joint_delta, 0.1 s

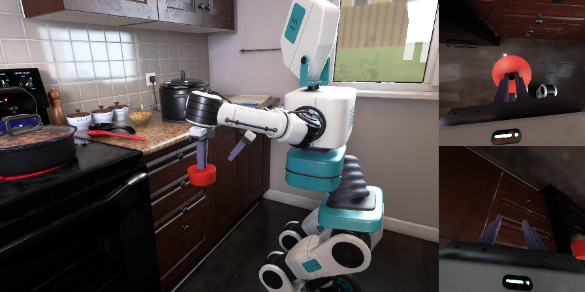R joints 70 41 -81 133 40 -85 71, 453 -82 763, 59 19 -79, -31 95 0, 59. L joints 116 50 -109 113 102 -84 -111, 429 220 825, 7 1 -100, 15 -99 0, 16. Torso joints 190. Base. Camera -139 1048 1226, 48 -82 -31, -87 -50 -3

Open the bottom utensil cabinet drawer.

R504499508502510494498500 L505499504498506494498484 T476 B500500500
